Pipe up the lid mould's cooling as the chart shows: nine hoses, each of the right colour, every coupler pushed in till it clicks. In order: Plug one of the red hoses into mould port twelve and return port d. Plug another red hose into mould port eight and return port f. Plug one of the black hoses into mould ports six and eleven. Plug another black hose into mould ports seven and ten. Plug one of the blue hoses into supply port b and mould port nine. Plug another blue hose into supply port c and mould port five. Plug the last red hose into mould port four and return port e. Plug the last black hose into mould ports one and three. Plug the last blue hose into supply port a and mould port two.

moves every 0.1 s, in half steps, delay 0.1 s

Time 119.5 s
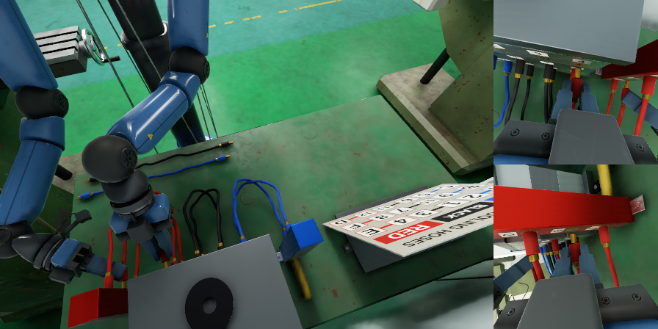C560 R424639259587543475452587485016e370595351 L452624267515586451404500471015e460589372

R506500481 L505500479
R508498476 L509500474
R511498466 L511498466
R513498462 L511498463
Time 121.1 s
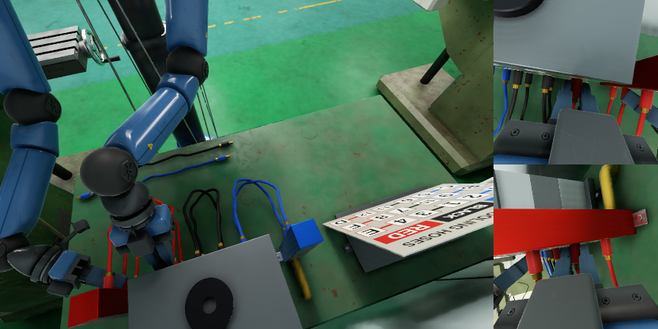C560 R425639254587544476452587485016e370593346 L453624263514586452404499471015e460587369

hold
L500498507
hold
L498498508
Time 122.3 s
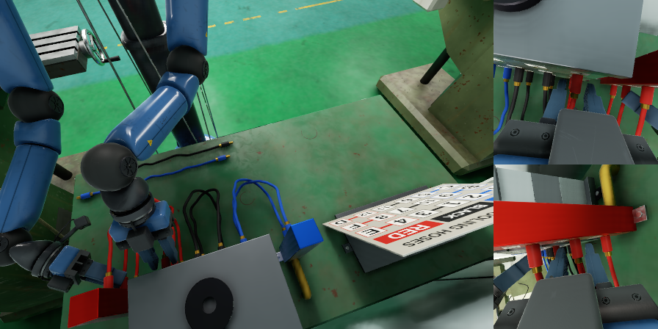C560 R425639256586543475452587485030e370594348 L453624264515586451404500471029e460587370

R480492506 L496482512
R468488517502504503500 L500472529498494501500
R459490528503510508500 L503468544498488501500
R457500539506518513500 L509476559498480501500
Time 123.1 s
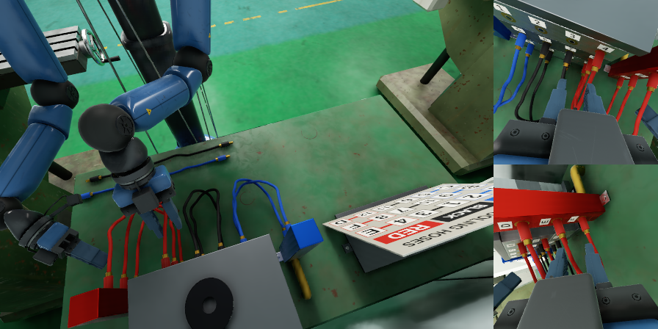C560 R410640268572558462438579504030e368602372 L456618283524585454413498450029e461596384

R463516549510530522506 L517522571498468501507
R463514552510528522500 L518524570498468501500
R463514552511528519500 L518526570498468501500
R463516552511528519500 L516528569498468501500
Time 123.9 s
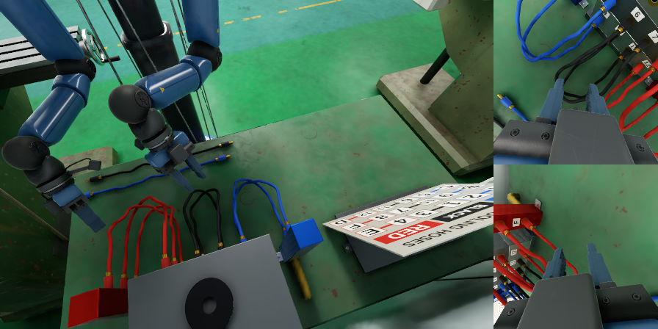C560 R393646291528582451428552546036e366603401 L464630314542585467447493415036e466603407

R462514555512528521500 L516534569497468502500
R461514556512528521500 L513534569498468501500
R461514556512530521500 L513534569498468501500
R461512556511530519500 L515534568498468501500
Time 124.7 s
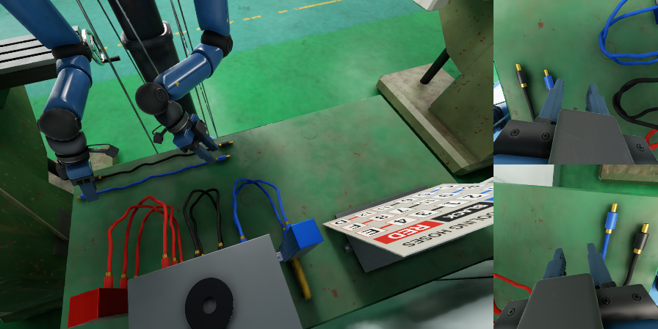C560 R376652317480591464446520582036e359601413 L470645345551585487493489401036e473604426

R463512559512528521500 L511532570499468503500
R465510558512528521500 L510530568498470501500
R466508552511526519500 L510526564498472501500
R475506541508520516500 L507520549500478500500
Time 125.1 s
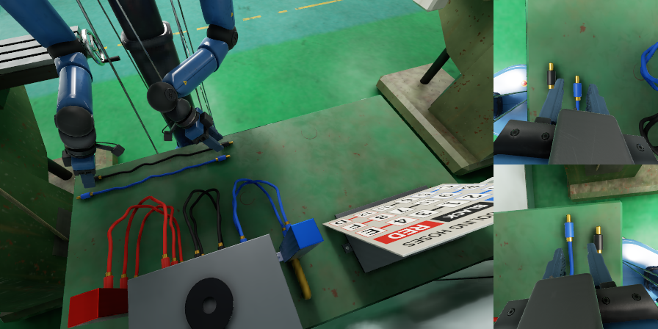C560 R368654329460589478463506593036e356600414 L473652361552586498517488402036e478603435

R483504528505514511500 L504512534500484500500
R490502514 L502506518
R498500504503502501500
R500500500
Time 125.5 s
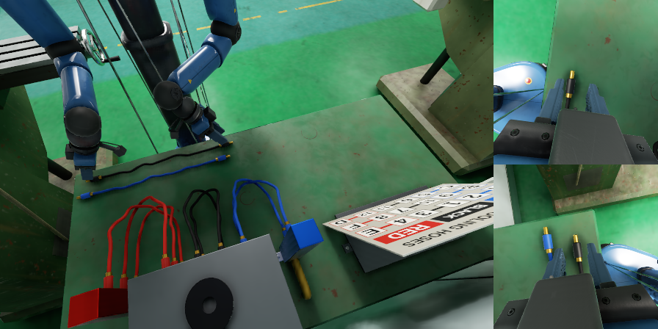C560 R364655335452587485471501596036e355600414 L473655367552586503526487404036e479602437

hold
hold
hold
R500512500 L500510500507498503500
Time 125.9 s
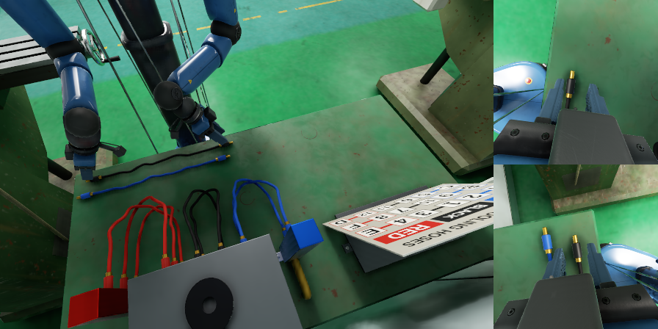C560 R364655335452587486471500596036e355600414 L473655367551586503526487404036e479602437

R499524498 L498522501512496504500
R499534498500498500500 L498534501515496504500
R499538498 L500542500515498504500
R499534498 L500536500509498503500
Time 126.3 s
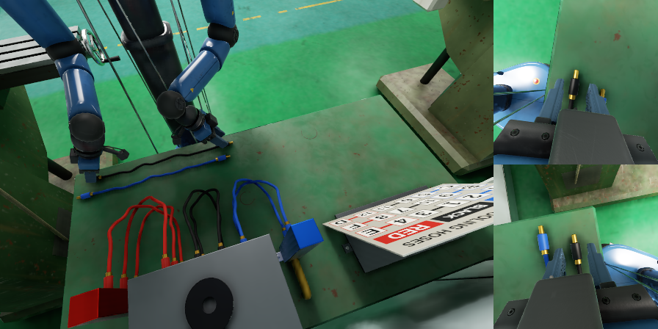C560 R364662335452587486471500596036e356600413 L473662367549586513529499404036e476603432

R500526500 L498526501
R500514500 L500514500
L500506500
R500500500
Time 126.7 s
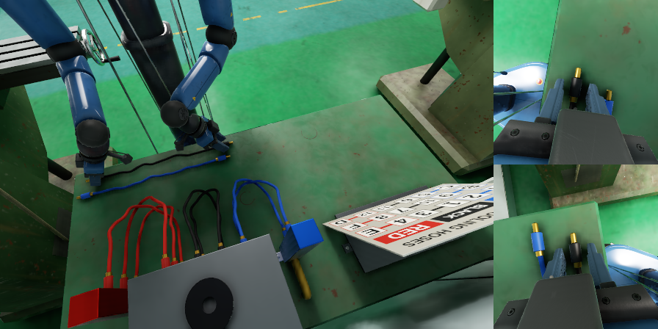C560 R364666334452587485471500596036e356600413 L473666367548586515530500405036e475603431

hold
R500500500500500500464 L500500500500500500464
hold
hold
hold
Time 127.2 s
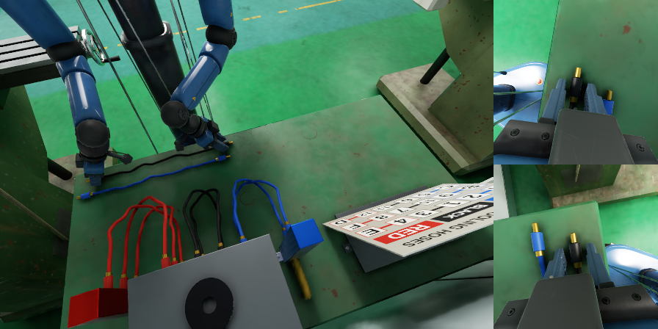C560 R364666334452587485471500596019e356600413 L473666367548586515530500405017e475603431

hold
hold
R500498500 L500496500
R500488500 L500488500
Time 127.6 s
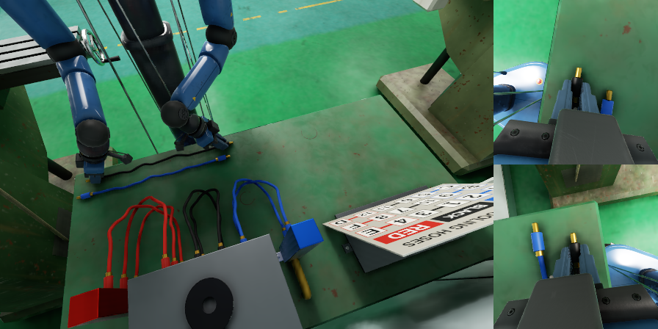C560 R364666334452587485471500596016e356600413 L473666367548586515530500405015e475603431

R501476502 L500476500497500499500
R501468502 L500466500491500497500
R500462500 L500460500482500495500
R502464499 L498460501476500492500
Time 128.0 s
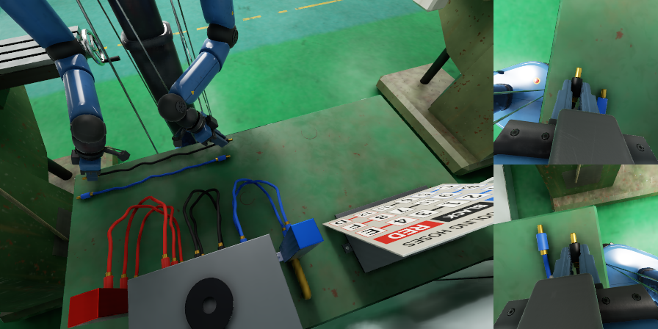C560 R364659334453587485470500596016e356600414 L473659367549587508530492405015e477603435

R503472501 L499466498472500490500
R502482499 L499478498480502492500
R501490497 L499490498489502495500
R500496500 L500496500494500499500
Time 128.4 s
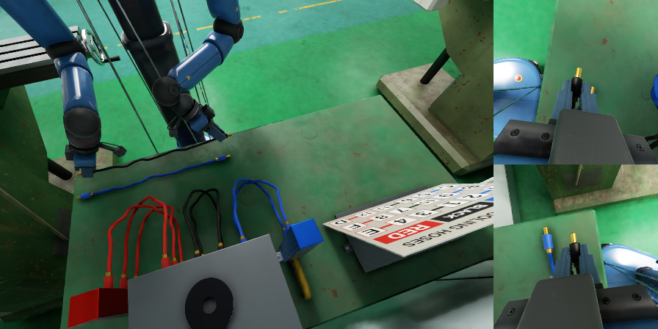C560 R364655334452587485471500596016e356600414 L473654367554584495528476407015e481602439

hold
hold
R509492492500496500500 L508494490500506500500
R518482480499488498500 L514488478502512499500
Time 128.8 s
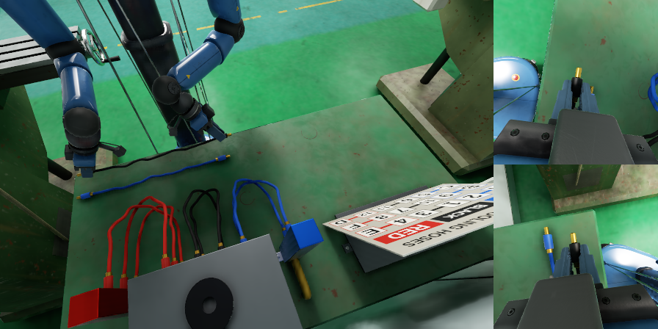C560 R365654334452587485469500595016e355600413 L474653366554584493526475407015e481602439

R535470466498478497500 L523482463502520499500
R552460455498470497500 L529476446502530499500
R567456449498466497500 L528474435502534499500
R576458448498464497500 L523472431500536500500
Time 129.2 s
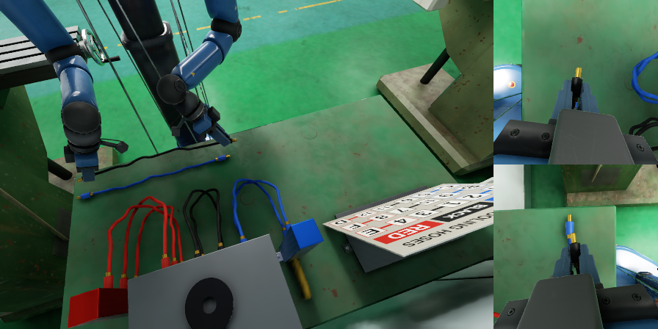C560 R376646324459587474450503587016e357602407 L479648355552584484507477403015e478602439

R582460449499464496500 L519474429500538500500
R587460450498462494500 L515476427502538499500
R591460452497462495500 L511476427501538497500
R592460454497464495500 L509476428500538500500
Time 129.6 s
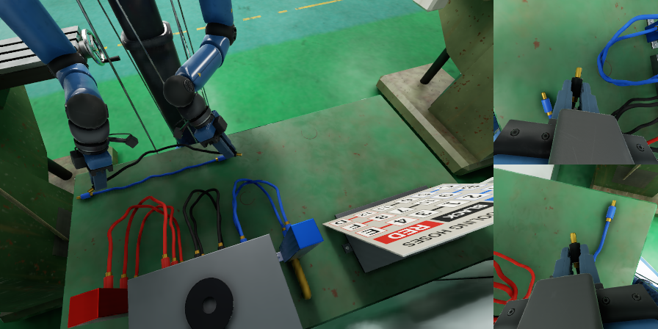C560 R395637313471588462427505569016e363604396 L483643339546584471479478405015e474603434

R591458455498464494500 L512478429500536500500
R591458455498462494500 L512476429500536500500
R591460455498462494500 L510476430502536499500
R589460454497464495500 L512476432502536499500
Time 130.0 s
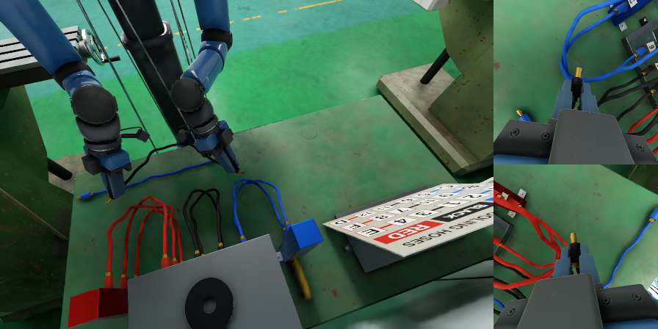C560 R416628303486588454411509545016e372604385 L485638323537584460453479414015e471604425

R589462454497464495500 L512476432502536499500
R588464455499464496500 L512476432502536499500
R588468455499462496500 L510476430500538500500
R588474452497462495500 L510476433500538500500
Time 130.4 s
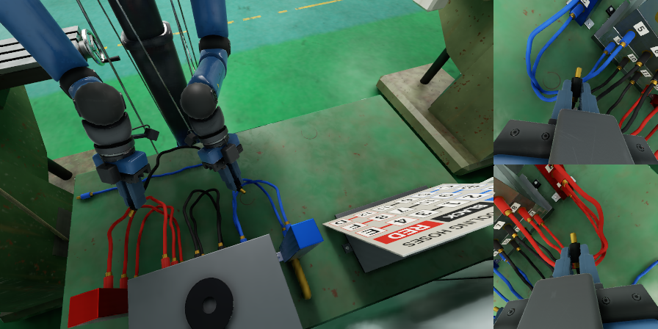C560 R435620293502588452402512518016e383601374 L488633307524584452430480431015e471604413

R585482451497464495500 L508476434502536499500
R584492453498464494500 L508476434502536499500
R578504451498464494500 L508476434502536499500
R569516453499466496500 L508478437502534499500
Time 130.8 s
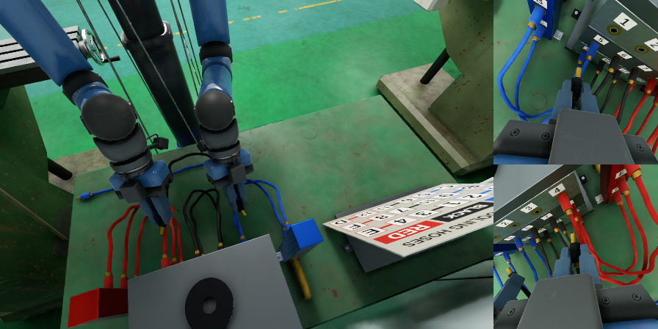C560 R454619282519586453402516490016e392597364 L490628292511585448414482453015e474601399

R556524457499470496500 L504482446500528500500
R541526465498476497500 L503484459500522500500
R524520479499486498500 L502488474500514500500
R510512490501494497500 L501492487500508500500
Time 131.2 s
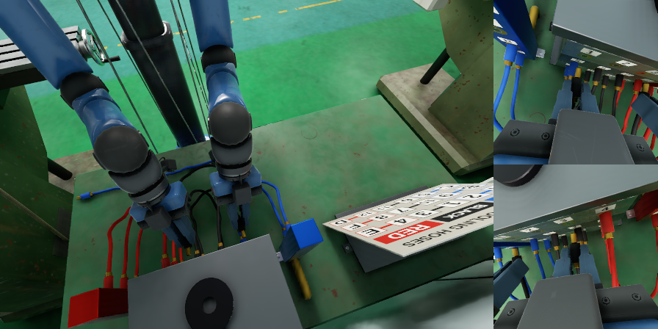C560 R464624274528586457405517472016e396593357 L491625282502585447407482469015e477598389

hold
R498500501500498500500
L498498501
R500500500
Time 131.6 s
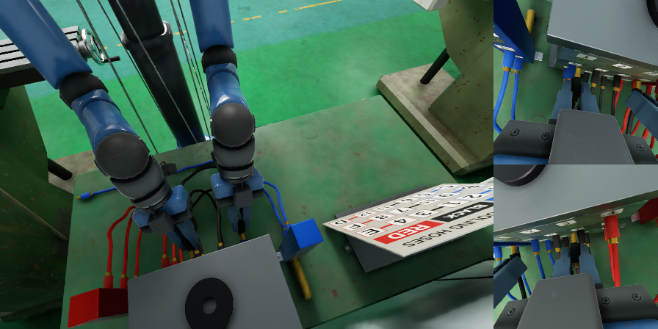C560 R464625273530586458406518470016e396593357 L491624282501585447406482470015e477598388

hold
hold
R501498497 L501500494
R503498493 L502500492500502500500
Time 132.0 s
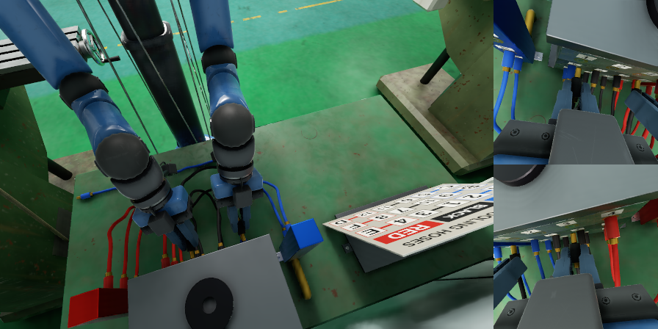C560 R465625273529586458406518470016e397593357 L491624281501585447406482470015e477597388

R504500488498502501500 L502498489
R504500485 L504500485
R505500482500500500500 L506500481
R507498478 L507498478
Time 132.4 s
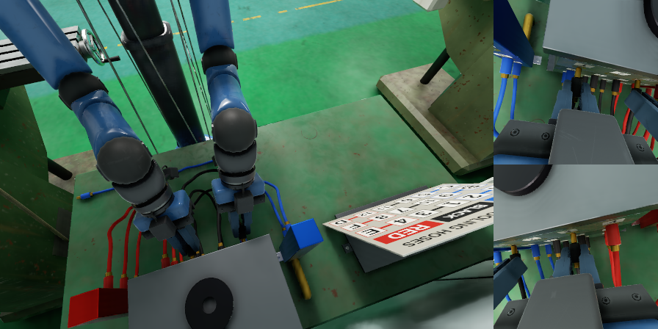C560 R466625270529586457406517471016e398591354 L492624278500585447406482471015e478596385

R508498473 L508498476
R511498466 L511500466
R511498463 L511500463
R514500457 L512500458
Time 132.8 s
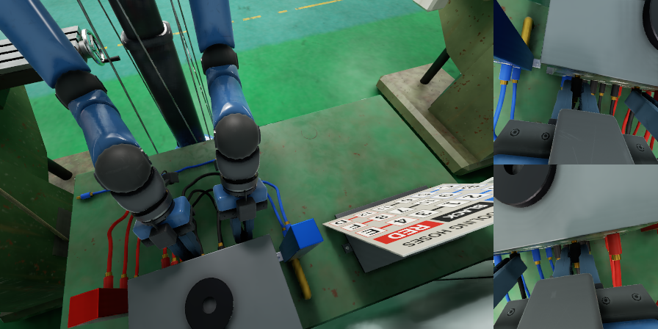C560 R466625267528587459406517471016e400588350 L493624276500586449406483471015e479594380

R513500459 L512500458
hold
hold
hold
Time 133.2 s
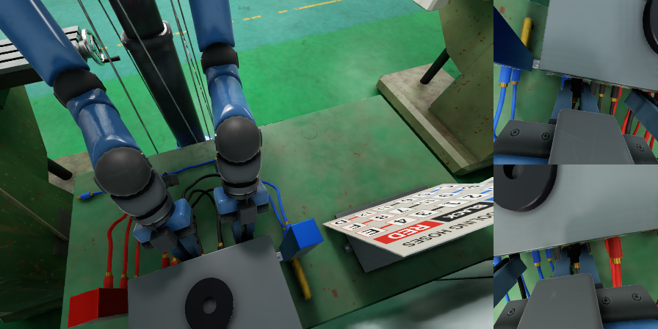C560 R466625267528587459406516471016e401587349 L493624275500587450406483471015e479593379

R509498474 L508500473
R506498484 L506500484
R502498496 L501500494
R499498506 L499500506
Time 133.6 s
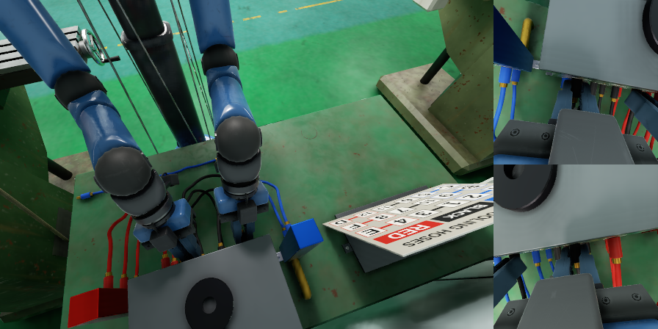C560 R466625267528586459406517471016e400589351 L493624275500586449406483471015e479594381

R498498508 L497498507
R497498507
hold
hold
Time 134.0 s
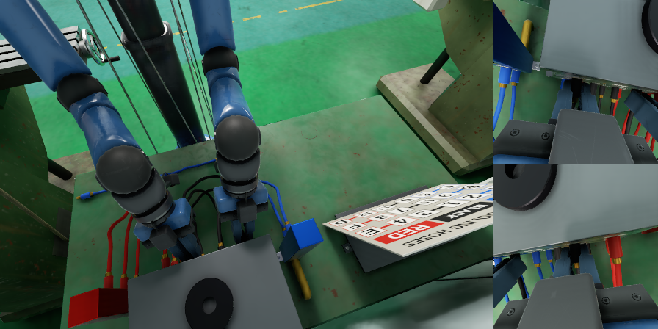C560 R466625267529585457406517471016e399590353 L493624275500585447406482471015e478595382

R497498507500500500514 L497498507502500499514
hold
L496498508500500500500
hold
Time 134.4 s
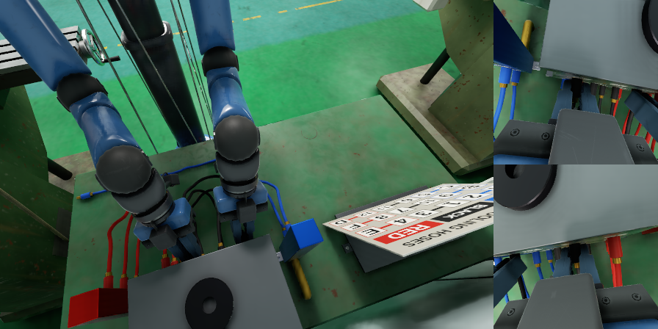C560 R466625267529585457406517471016e399590353 L493625276501585448406483471026e478595383

L499496506
hold
R498494504 L501496502
R495488506 L500488507
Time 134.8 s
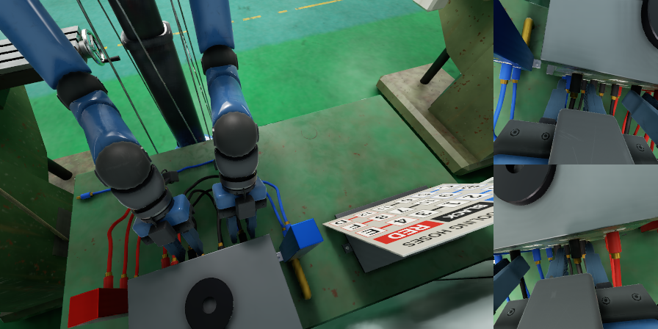C560 R466624269529585457406517471030e398591354 L493624277501585447406483471029e478595383

R486478515500504500500 L498478518500496500500
R471468525501510502500 L495470532500490500500
R454468532501518502500 L492474544502482499500
R434476535502526503500 L487484552502474499500
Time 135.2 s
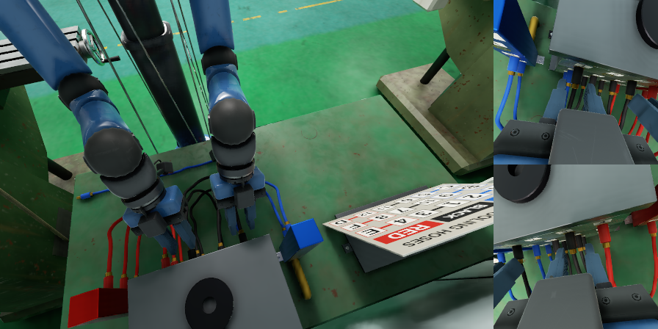C560 R460618273525586455404517478030e396593357 L492619283505585448408483464029e477597387

R423490536502532503500 L485494556502468499500
R417500535502536503500 L485502556502464499500
R414508534503538505506 L485506556502462499507
R413514535502538506500 L485508556502462499500
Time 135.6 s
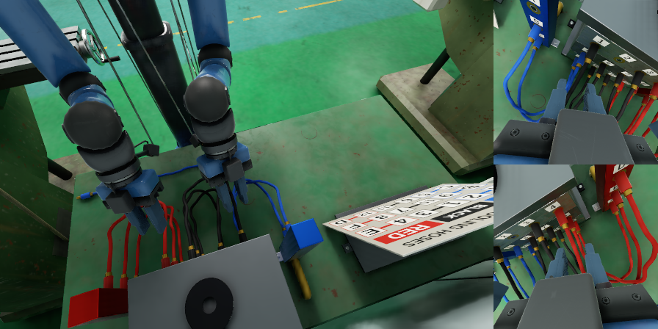C560 R442617281511587452401515504030e388598365 L489618296519586452421484440029e473601397

R414520537502538506500 L485510559502464499500
R412522538503540505500 L485512559503464501500
R412524538503538505500 L483514560503462501500
R414528537503538505500 L483518560503462498500
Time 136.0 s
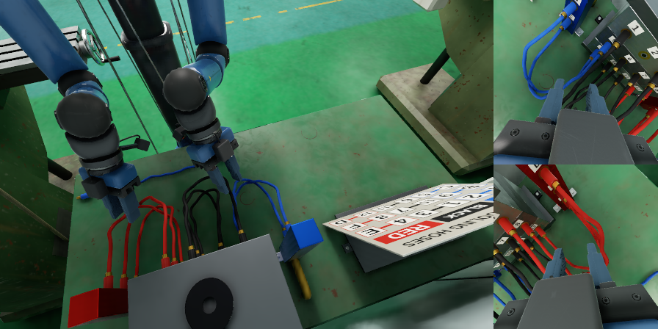C560 R423622289494588453406511533036e380602374 L485621309532586461442485420036e470603405

R414532537503538505500 L482522558503464498500
R417532537502538506500 L482526558502464499500
R416534540502538506500 L485532559502464499500
R416538540502536503500 L485536559503464501500
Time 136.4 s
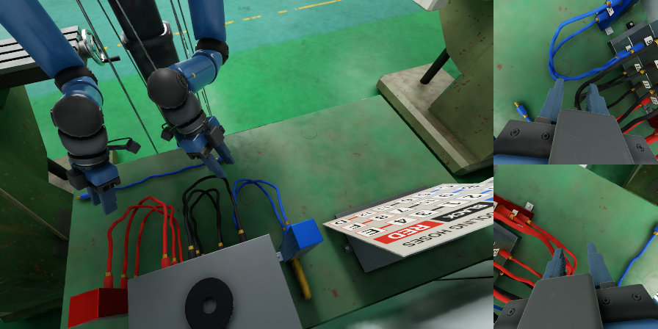C560 R404629298478588459419507559036e372604383 L481627322543586472466487407036e469604412

R418542539502536503500 L483542560503462501500
R419546541502538506500 L482546558502462499500
R419548541502538506500 L483552557500464500500
R419550541503536505500 L483556557500464500500
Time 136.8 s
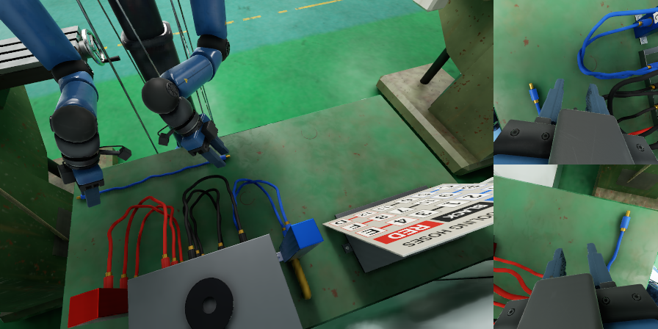C560 R385640307464588468439504579036e366604393 L477637335549586486494488401036e470604418

R419554541502536503500 L482560558500464500500
R420556542501536504500 L479560558500466500500
R427550538501534504500 L478554553500468500500
R441540531502528503500 L482544544500474500500
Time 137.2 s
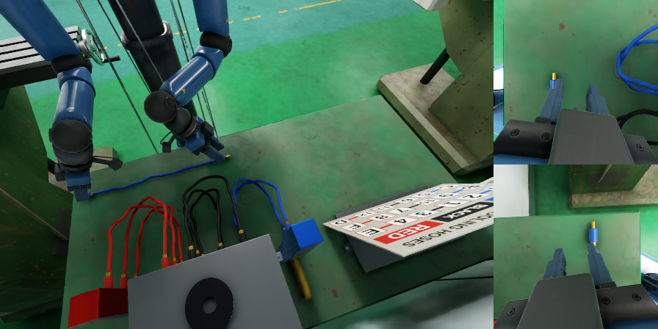C560 R368651316455587481463502593036e363603401 L473650348551586499520487403036e472604423

R461528521502518503500 L487532531500482500500
R481514511501510502500 L494516516501490502500
R493504505 L499506506501496502500
R498500501
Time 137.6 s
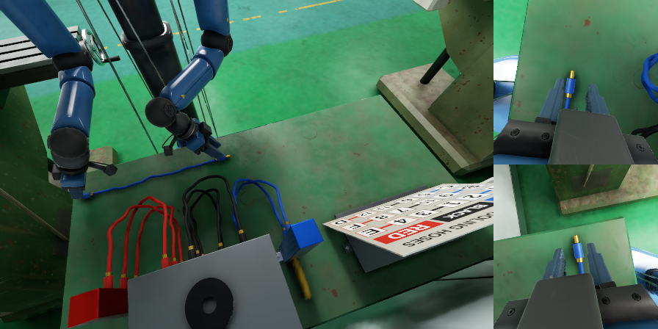C560 R362656319453587486472500596036e363603403 L471655352551586504529488405036e472604424

hold
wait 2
L497498499
hold
hold
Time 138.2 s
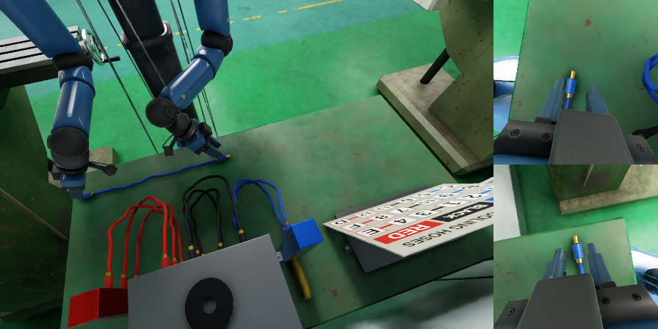C560 R362656319452587486472500596036e363603403 L471655352551586504529488405036e472604423

hold
R500512500 L500510500506500501500
R500524500 L500522500512498504500
R500532500500498500500 L500534500515498504500
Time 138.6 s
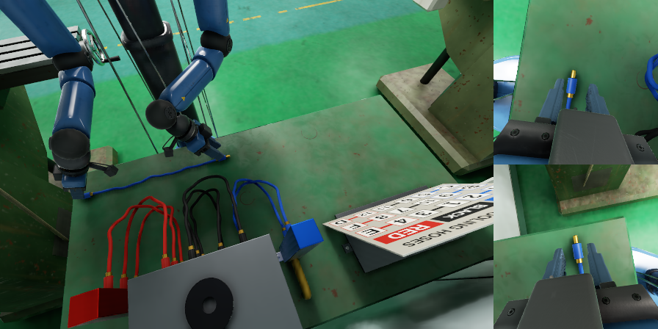C560 R362658319452587486472500596036e363603403 L471657352550586509530492405036e471604421

R500536500 L500542500515500504500
R500534500 L501536502509500503500
R500526500 L500524500
R499514503 L500514500
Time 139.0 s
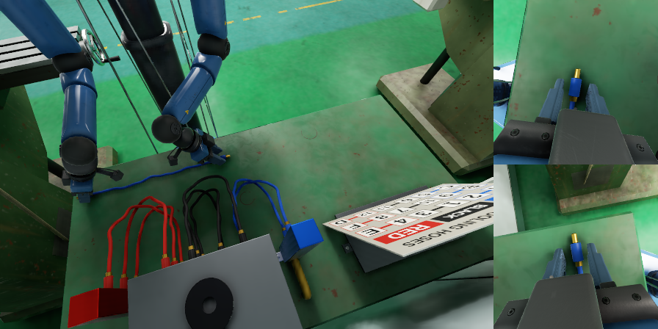C560 R362666319452587486471500596036e364603402 L471665352548586515530500405036e470604418

R501504502498500501500
R500500500
L500500500
R500500500502500499464 L500500500500500500464
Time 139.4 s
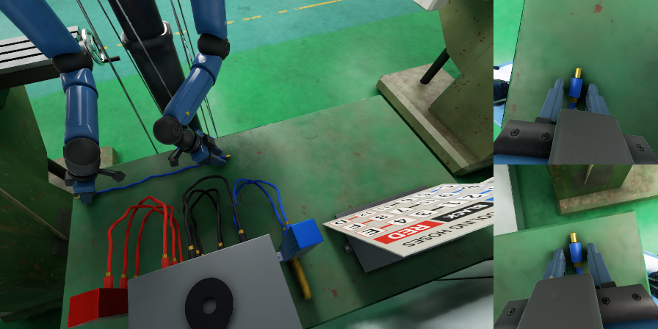C560 R362666319452586485471500596036e363603402 L471666352548586515530500405036e470604418

hold
hold
hold
hold
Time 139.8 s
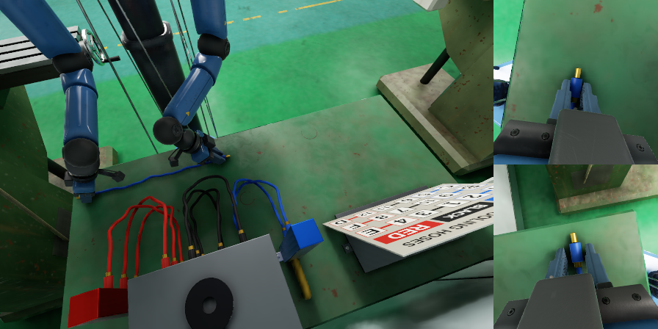C560 R362666319452587486471500596017e364603402 L471666352548586515530500405016e470604418

hold
R500498500 L500498500
R500488500 L500488500
R500474500 L500476500497500499500
